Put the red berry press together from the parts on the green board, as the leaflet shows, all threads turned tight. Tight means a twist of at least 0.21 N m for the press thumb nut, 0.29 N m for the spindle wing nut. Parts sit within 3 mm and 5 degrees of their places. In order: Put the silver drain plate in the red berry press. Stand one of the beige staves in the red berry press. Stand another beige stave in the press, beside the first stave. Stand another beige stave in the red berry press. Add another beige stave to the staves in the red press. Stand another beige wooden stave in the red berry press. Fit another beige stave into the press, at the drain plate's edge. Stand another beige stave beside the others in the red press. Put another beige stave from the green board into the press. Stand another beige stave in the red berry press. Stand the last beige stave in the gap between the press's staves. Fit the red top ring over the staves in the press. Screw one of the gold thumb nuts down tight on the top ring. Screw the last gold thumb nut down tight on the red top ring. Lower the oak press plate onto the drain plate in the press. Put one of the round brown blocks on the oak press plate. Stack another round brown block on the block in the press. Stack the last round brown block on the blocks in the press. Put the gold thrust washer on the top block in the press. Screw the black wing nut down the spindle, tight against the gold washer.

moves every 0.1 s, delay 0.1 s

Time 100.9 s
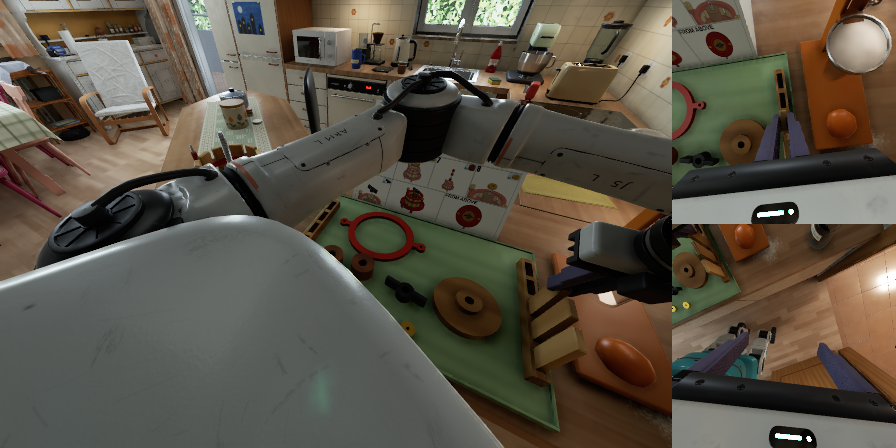C544 R593536205500600500553500415128e571488136 L600592305517593533589500455011e527529325 E558544

hold
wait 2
L500490500
L500481501
L497477502
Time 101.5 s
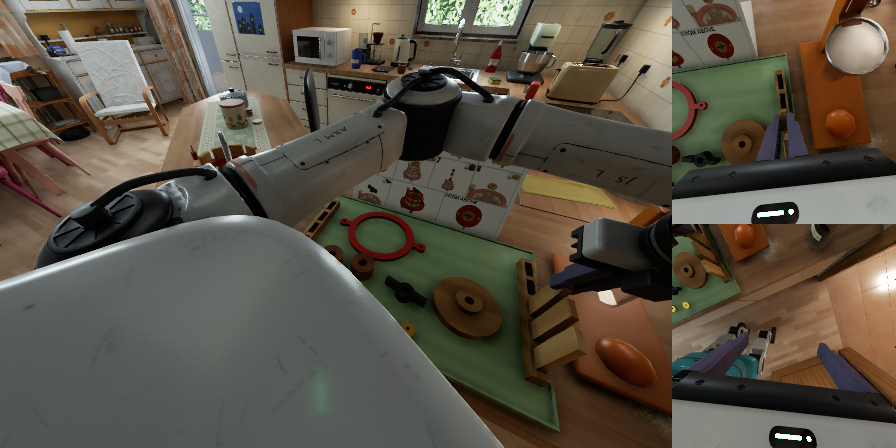C544 R593536205500600500553500415128e571488136 L600589305517593533589500454011e527528325 E558544

L492479506
L482484515500499500500
L471490523
L463494529500498500500
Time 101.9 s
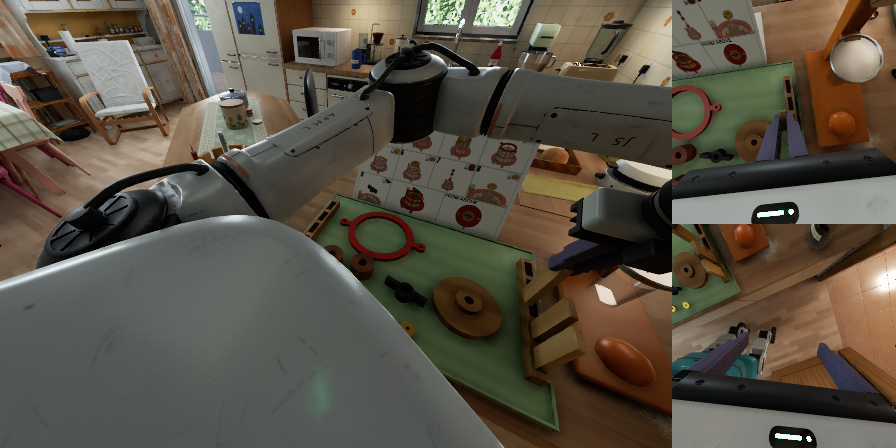C544 R593536205500600500553500415128e571488136 L594582309517593533589499455011e523524329 E558544

L459494532500497501500
L457495532
L457496531500498501500
L456496531500497501500e456498523
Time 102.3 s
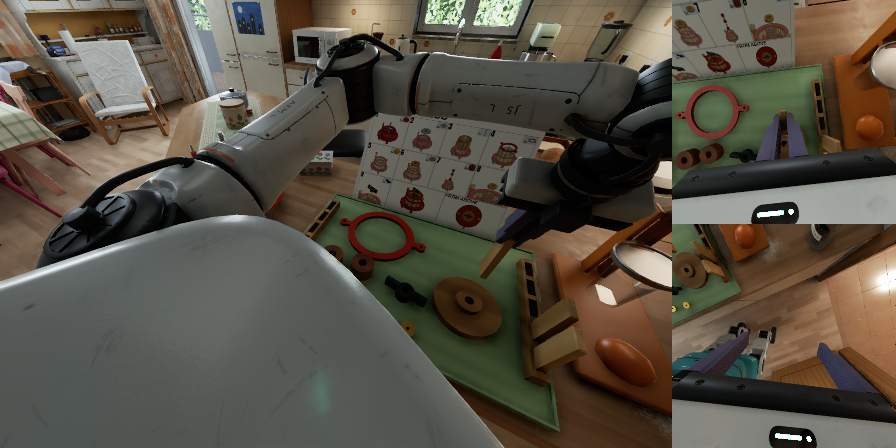C544 R593536205500600500553500415128e571488136 L577579323517593533590499457011e507523343 E558544

L455496531500497501500
L455496530500498501500
L455497530500498501500
L455497530500497501500
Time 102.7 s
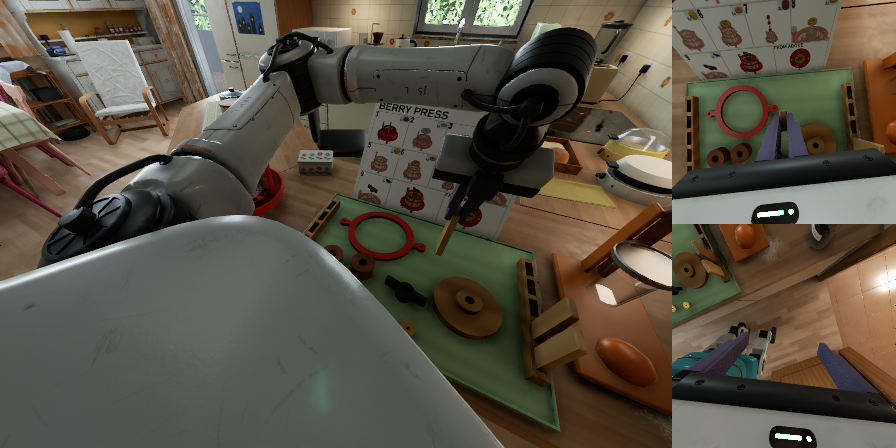C544 R593535205500600500553500415128e571488136 L557577336516593534592499460011e486523352 E558544

L455497529
L454496528500498501500
L454496527500497501500
L454497526
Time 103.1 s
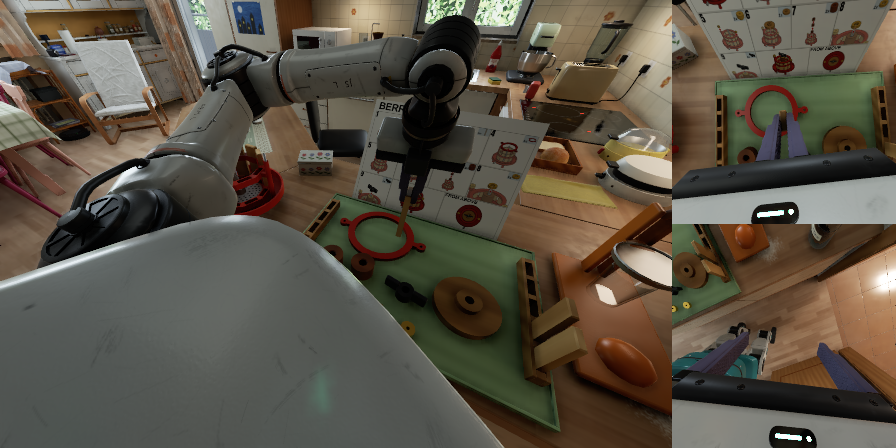C544 R593535205500600500553500415128e571488136 L537576349514593534593499463011e463527356 E558544

L454497526500498501500
L453495526501497501500
L452494525
L453493524500498500500
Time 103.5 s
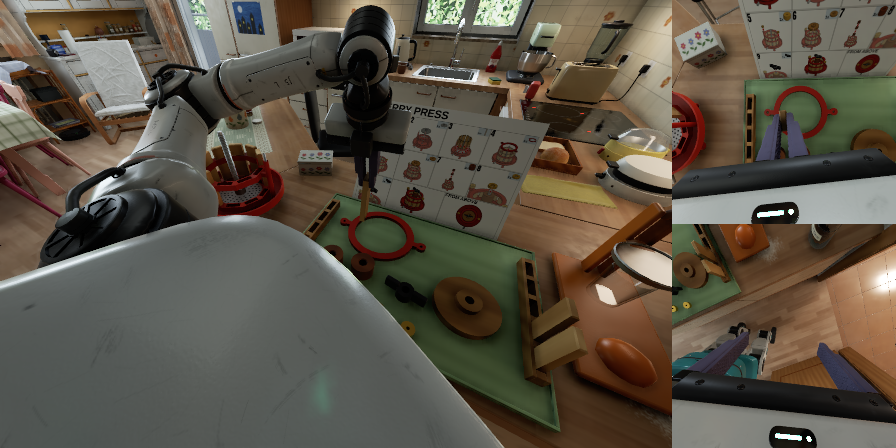C544 R593535205500600500553500415128e571488136 L517574361513593535594500467011e441533353 E558544

L454490524500497500500
L455484523
L456479521500498501500
L458474519500498501500e485510488
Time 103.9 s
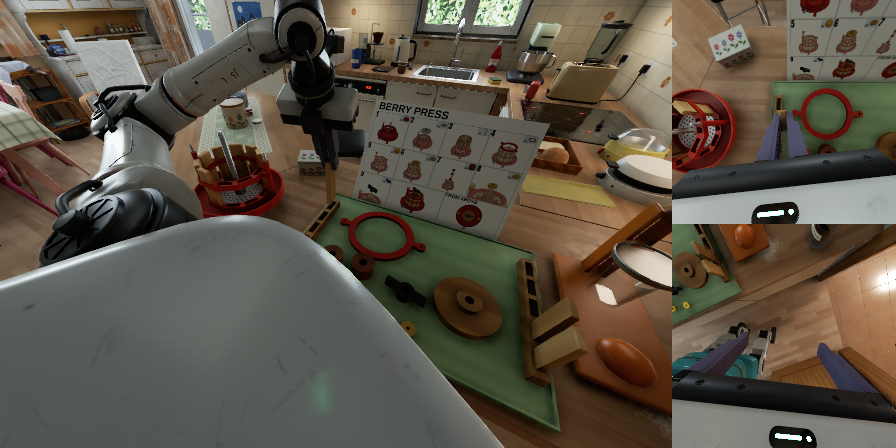C544 R593535205500600500553500415128e571488136 L497568371512593535595499469011e423539344 E558544

L460471518500498501500
L466473516500498501500e491499494
Re501498499 L471476513500498501500e489489491
Re501501500 L472477512501498501500e487484489
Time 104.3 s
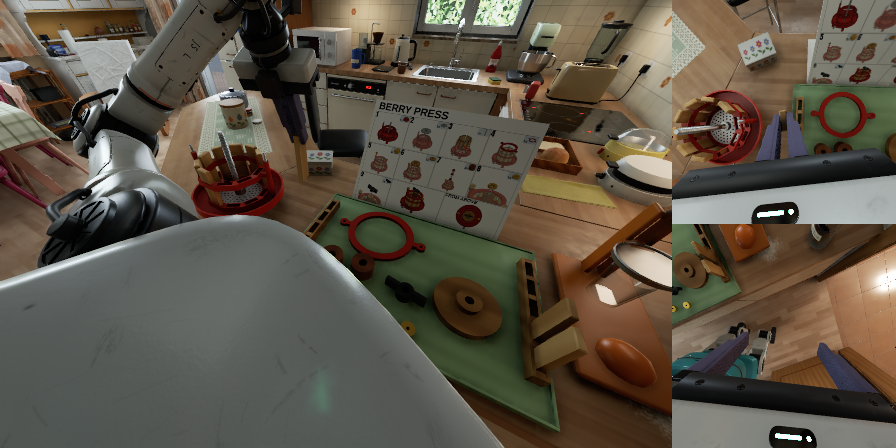C544 R593536205500600500553500415128e571488136 L481557378511593535596499472011e417542340 E558544

Re500502500 L468474513e486482487
L463471515500498500500e486481485
L462477515e484482482
L463486515501498500500e482484478
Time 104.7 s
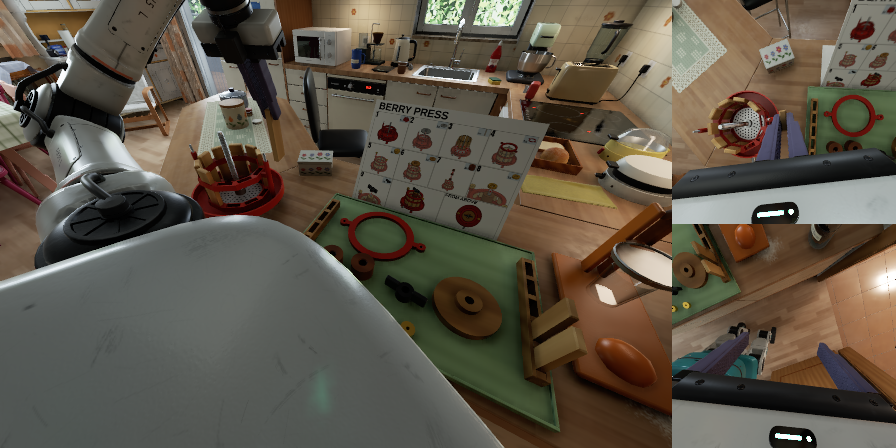C544 R593535205500600500553500415128e571488136 L466546384510593535597500474011e411534334 E558544

L467499513e479485472
L472510511501499500500e480485470
L479514508e483487472
L486512505500499500500e490489481
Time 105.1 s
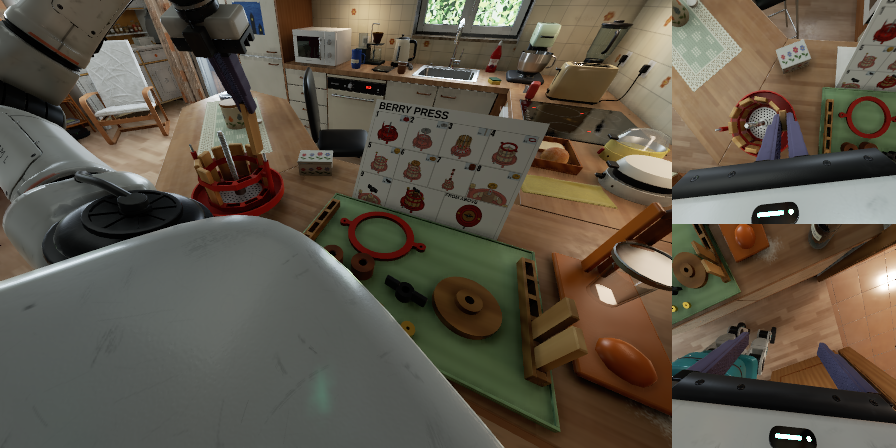C544 R593535205500600500553500415128e571488136 L452546390509593536597500476011e402526323 E558544

L494507502
hold
hold
L500501500
L500508499
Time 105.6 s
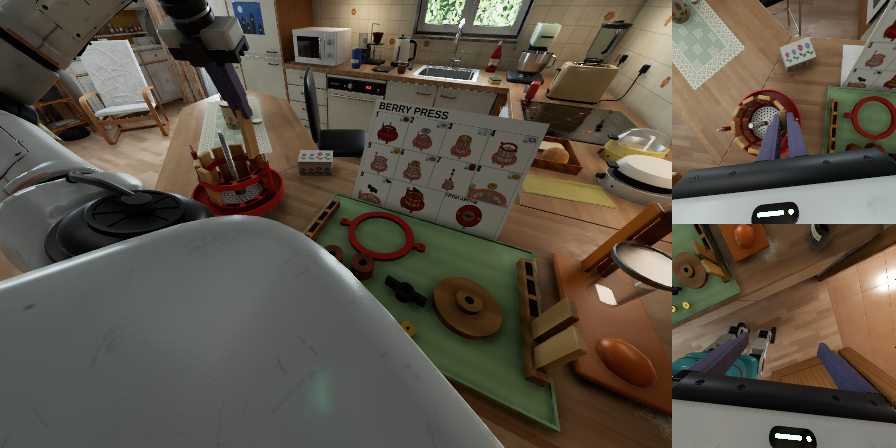C544 R593535205500600500553500415128e571488136 L450549391509593536597500476011e400524318 E558544

L499516499
L499521499
L500523499
L500519500
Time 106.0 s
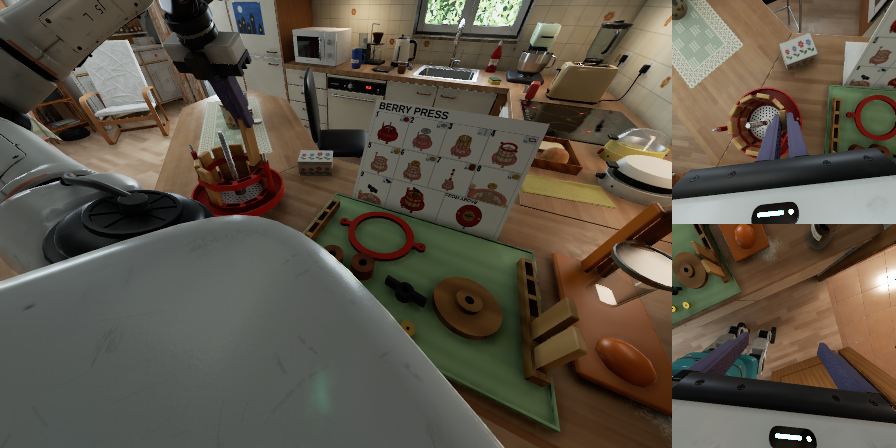C544 R593535205500600500553500415128e571488136 L449555390509593536597500476011e398525316 E558544

L500515500
L500517500
L500523500
L500529500
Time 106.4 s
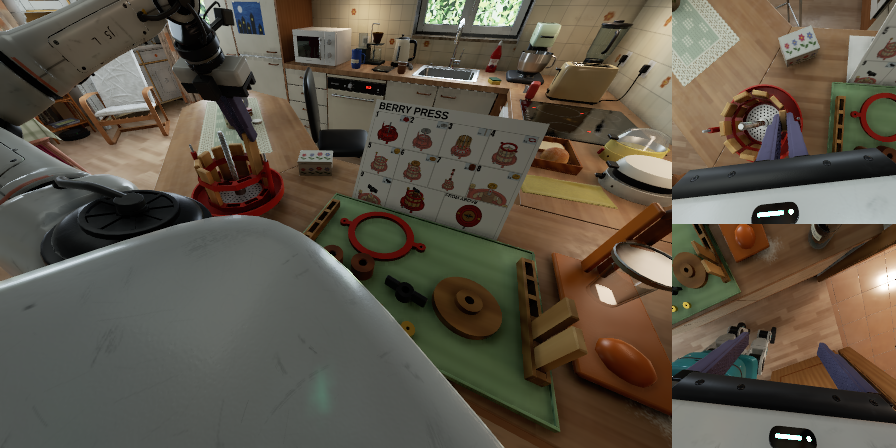C544 R593535205500600500553500415128e571488136 L449563390509593536597500476011e396526313 E558544

L500532500e495509493
L500527499e496507494
L500520499
L499516500
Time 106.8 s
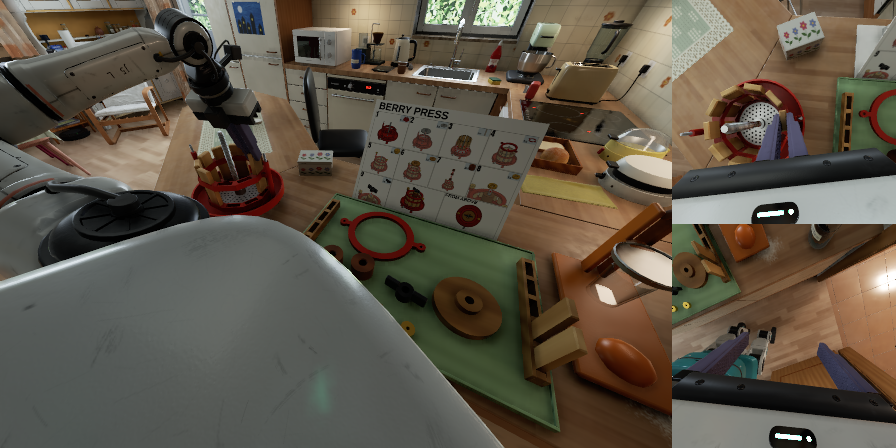C544 R593535205500600500553500415128e571488136 L450576390509593536597500476011e395529311 E558544

L500513500500500500510
L500507500500500500508
hold
hold
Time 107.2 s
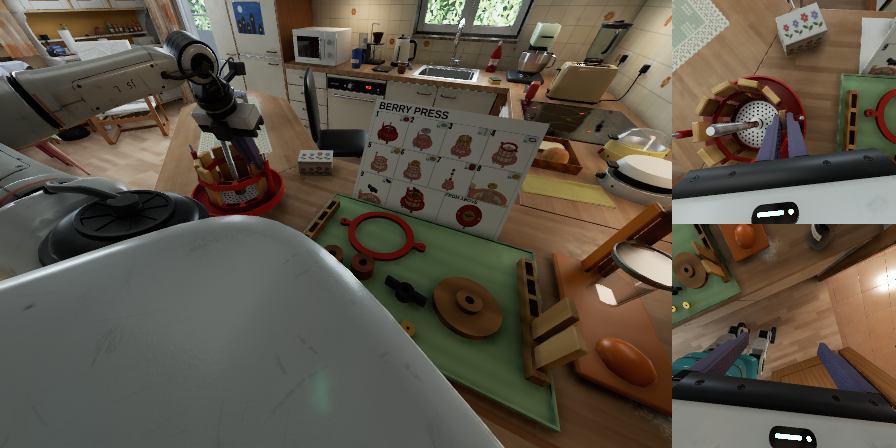C544 R593535205500600500553500415128e571488136 L449581390509593536597500476011e394529310 E558544

hold
hold
hold
hold
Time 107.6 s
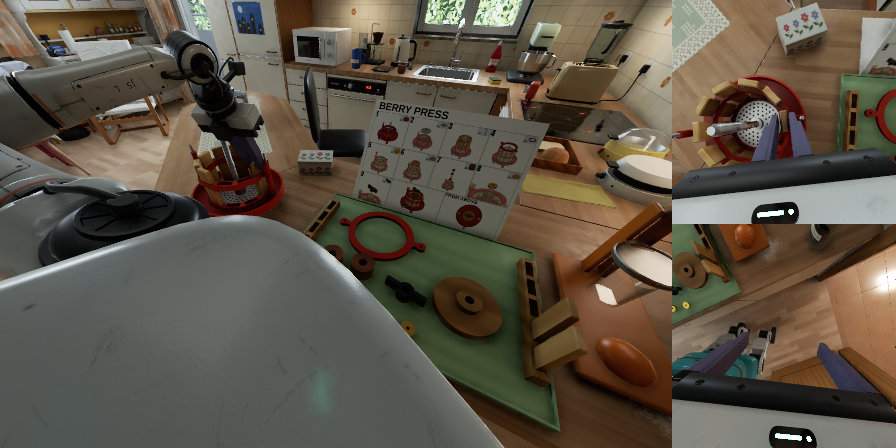C544 R593535205500600500553500415128e571488136 L449581390509593536597500476019e394529310 E558544

L500490500
L500479500
L500473500
L502472499e503500507
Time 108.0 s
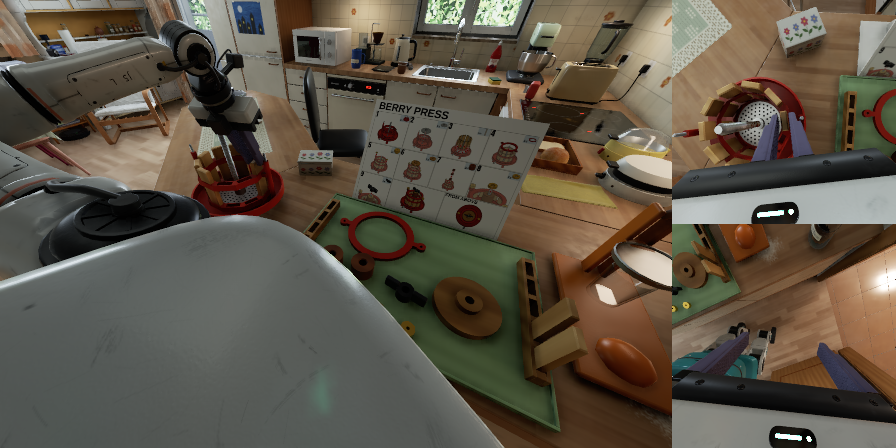C544 R593535205500600500553500415128e571488136 L449577390509593536597500476019e395528310 E558544

L512479495e505499510
L523489490499501500500e507498513
L535501484497502501500
L543510480497502501503
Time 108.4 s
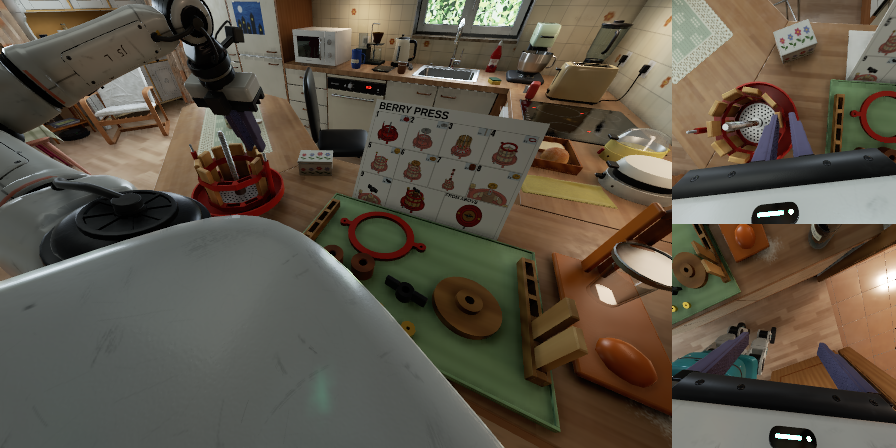C544 R593535205500600500553500415128e571488136 L454568388509593535597500476019e397527314 E558544

L546518478497502501500
L546522478497502500504
L545523478497502500500
L545522477496502500500
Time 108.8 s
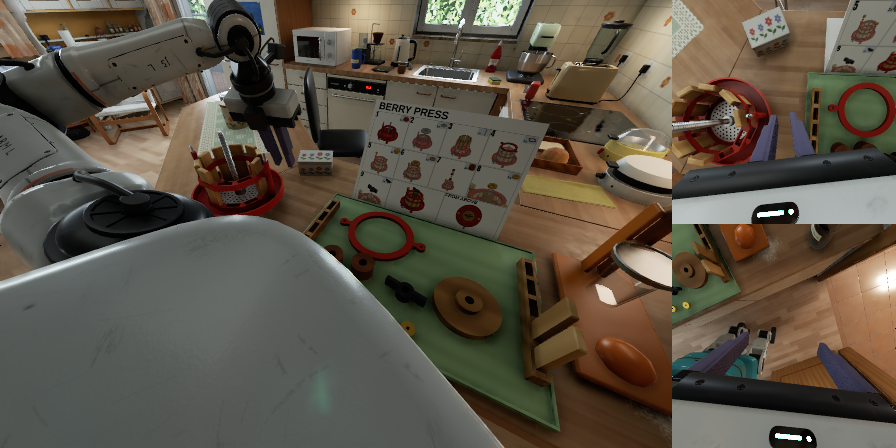C544 R593535205500600500553500415128e571488136 L474575379508595531596500473023e403527324 E558544

L545521476496502501500
L545519475497502501504
L546514474497502500500
L547510473497502500503
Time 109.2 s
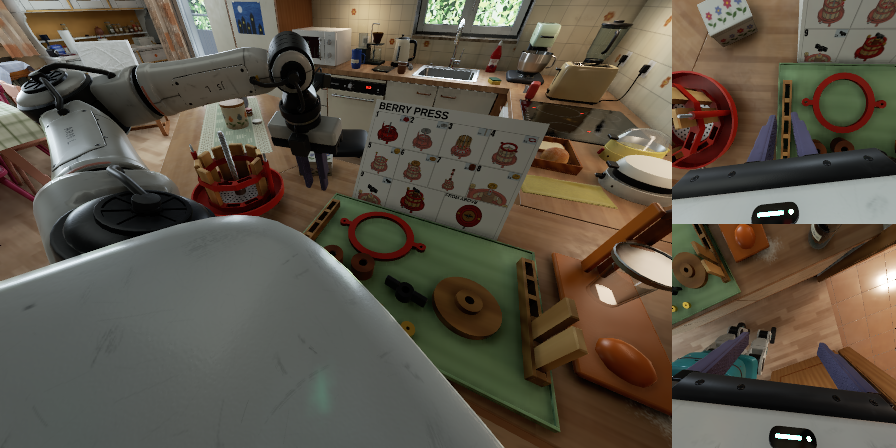C544 R593535205500600500553500415128e571488136 L493584368508596526595501470027e415531338 E558544

L547506472497502501500
L547503471496503501500
L547501471496503501500e558520522
L547500470497502501500e561512516
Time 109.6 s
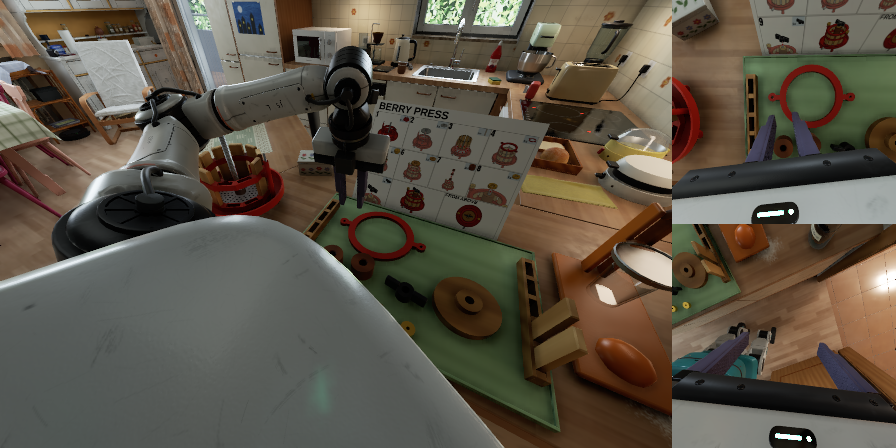C544 R593535205500600500553500415128e571488136 L514587356507598521594500467030e437542352 E558544

L546499470497502501500e558505511
L546499469496502501503e555495506
L546498468497502501500e553486502
L545498467497503500500e548480499
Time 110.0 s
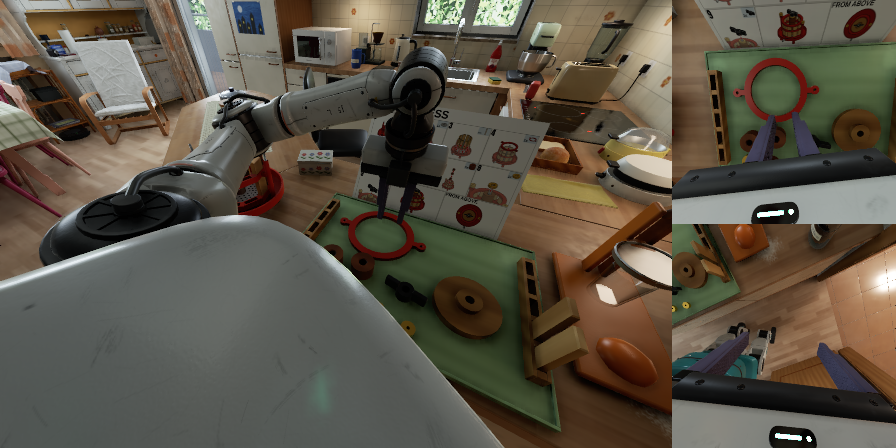C544 R593535205500600500553500415128e571488136 L534586342505599515593501464030e464544357 E558544

Re500501501 L544499467497503500500e546479494
L544499468496502500500e548487490
L544498467496502501500e548486486
L543499466496502501500e545484483
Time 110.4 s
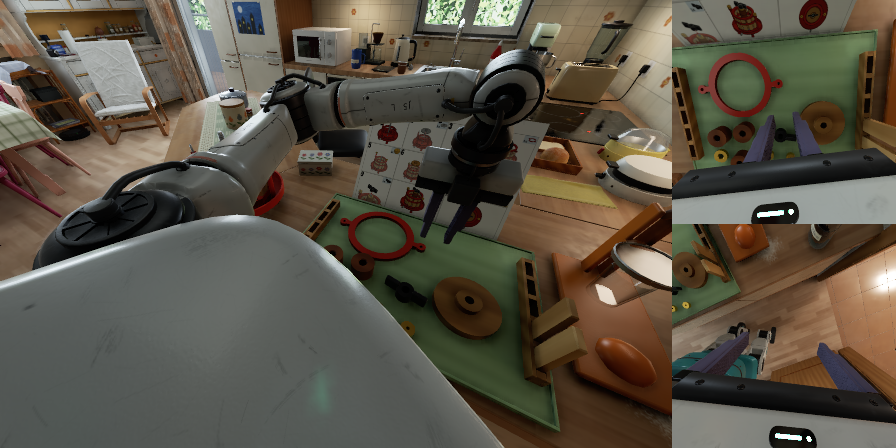C544 R593535205500600500553500415128e571488136 L554586328504599511592501461033e486536354 E558544

L543498465497502500500
L542498465497502500500
L542498464497502500500
L541498464497503500500
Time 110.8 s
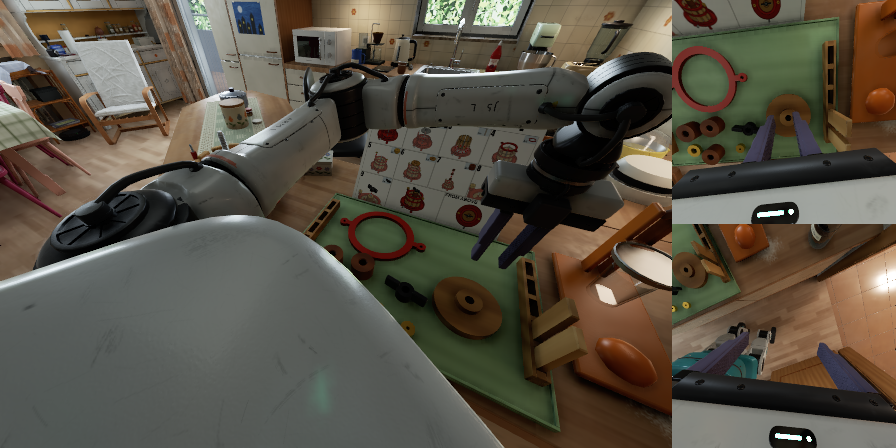C544 R593535205500600500553500415128e571488136 L572585313502600506591501459033e506531345 E558544

L539498465497503500500
L536499468497502500500
L527499476497501500500
L517499485498501500500
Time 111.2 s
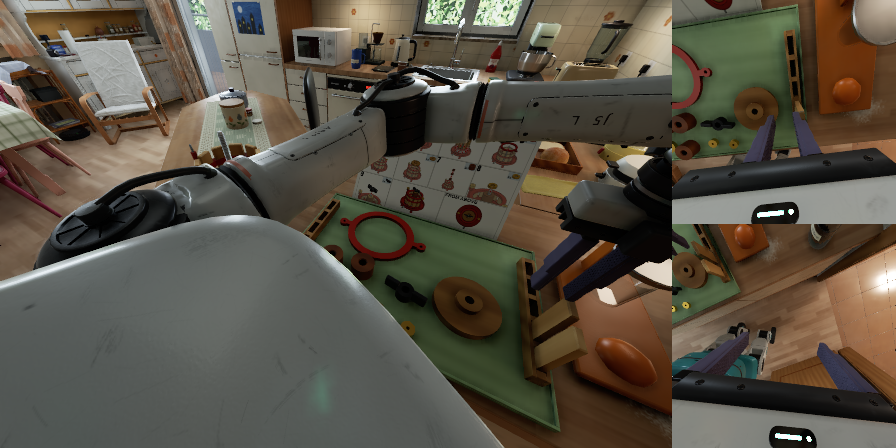C544 R593535205500600500553500415128e571488136 L589584297500600502590501455033e523530330 E558544

L508500493
L503500498
hold
hold
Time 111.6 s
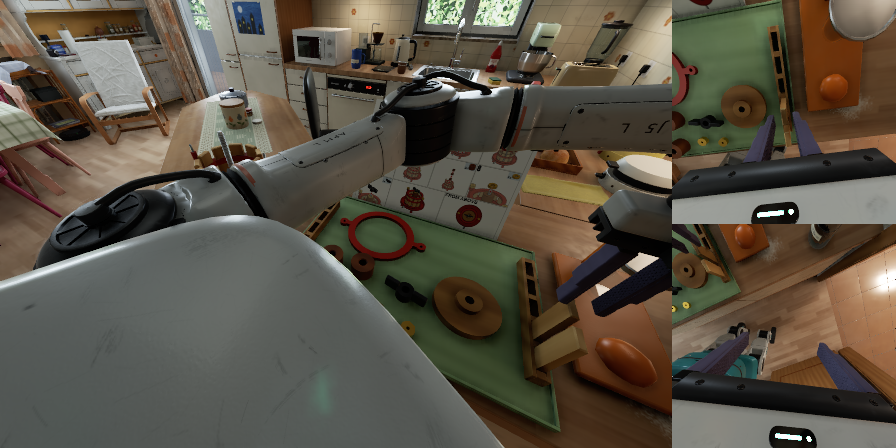C544 R593535205500600500553500415128e571488136 L594584293500600500589500455033e527530325 E558544

L500509500500500499496
L500518500500500499490
L500521500
L500517500
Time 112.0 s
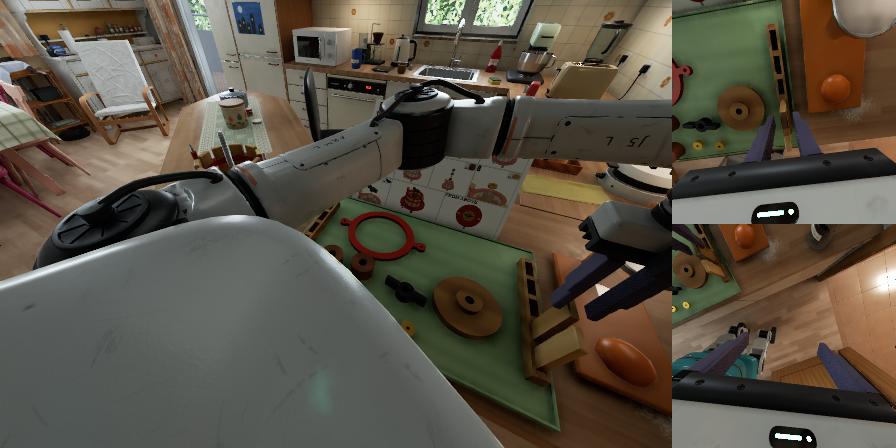C544 R593535205500600500553500415128e571488136 L594589293501600500589499455030e527532326 E558544

L500510499
L500503500
hold
L500500500500500500477
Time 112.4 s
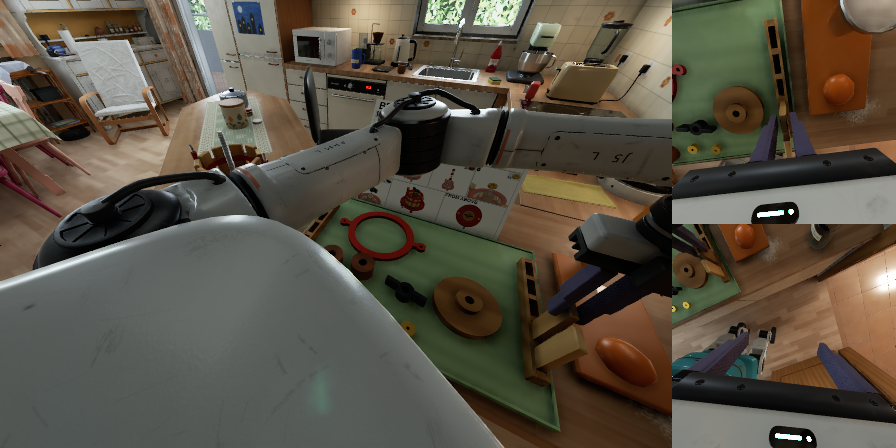C544 R593535205500600500553500415128e571488136 L594593293501600500589499455023e527534326 E558544

hold
hold
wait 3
L500490500
L500480500
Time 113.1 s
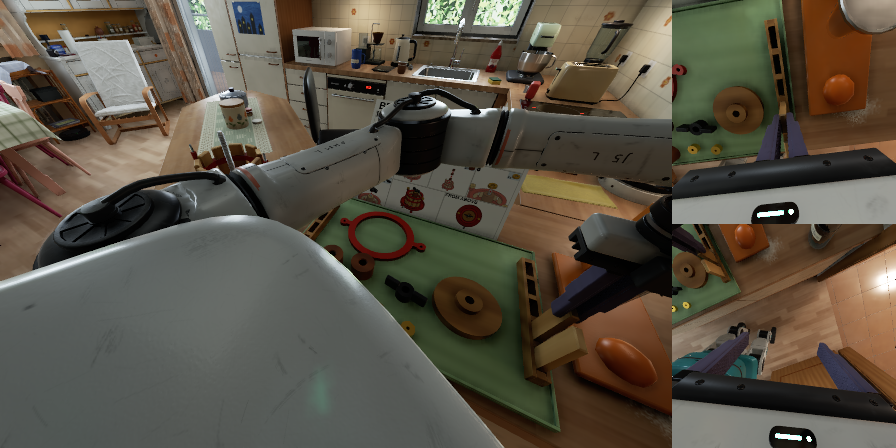C544 R593535205500600500553500415128e571488136 L594593293501600500589499455011e527534326 E558544

L496476502500501500500
L489480505500502500500
L476487513500504500500
L463494519500507501500
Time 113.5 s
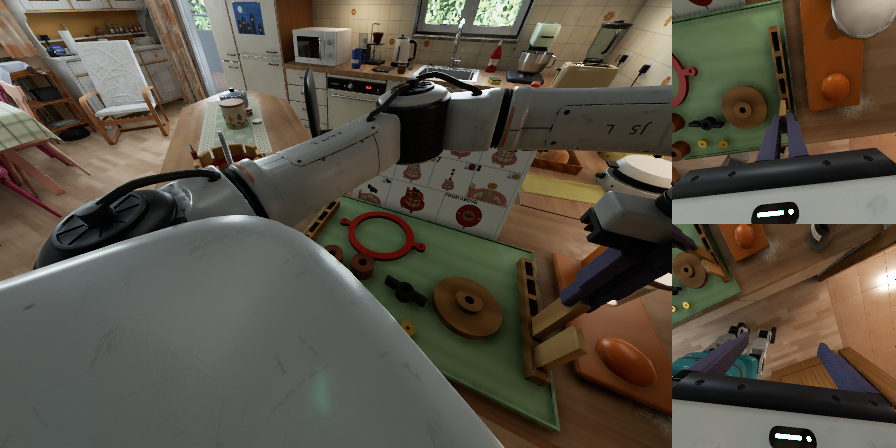C544 R593535205500600500553500415128e571488136 L592584294501600500588499453011e525530328 E558544

L454498523500508501500
L450499525500509501500e458498534
L449499525500509501500e454493531
L449499525499509502500e452495527
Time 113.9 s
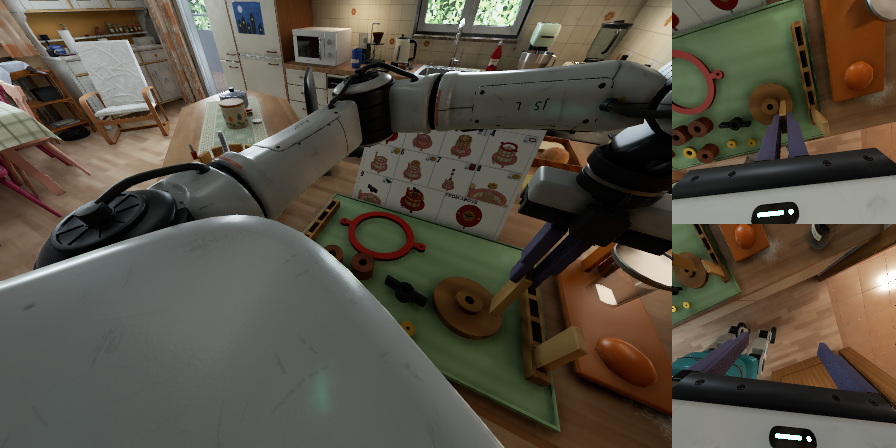C544 R593535205500600500553500415128e571488136 L573582303502600500582499443011e510530342 E558544

L449499525499509502500e452502523
L449499525500509501500e449505520
L449499525500509501500
L449499525500510501500
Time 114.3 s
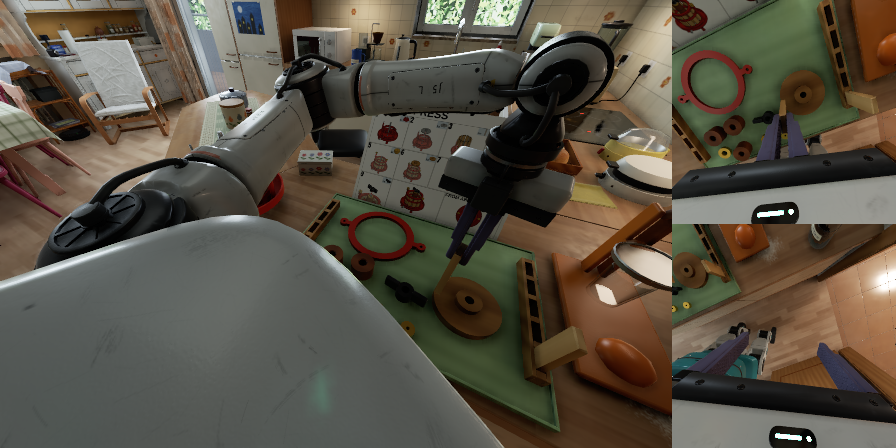C544 R593535205500600500553500415128e571488136 L551582314502600500574499433011e488530353 E558544

L450500525500510501500
L450500525500509502500
L449499525500509502500
L449499525500509501500
